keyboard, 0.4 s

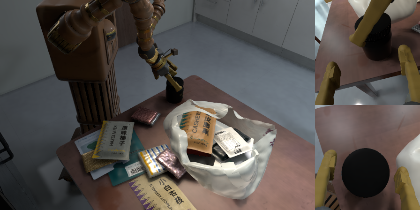R 82 680 925, 61 79 8, 13 0 -99, 100. L 40 693 1013, 54 46 -70, -79 0 -61, 100. Camera 787, 0 67 74, 100 0 0

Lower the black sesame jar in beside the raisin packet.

R> f4
